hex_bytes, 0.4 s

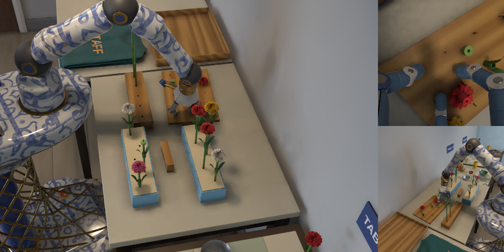R 32 1191 1253, -6 93 36, 78 -18 59, 49, tips 0 -35 147, 27 16 147, -28 16 147. Base. Camera 1225, 3 72 70, 100 -4 0

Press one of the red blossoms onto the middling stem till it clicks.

85E8386E87F97FB81CA698008257FC800800800800800800800800800
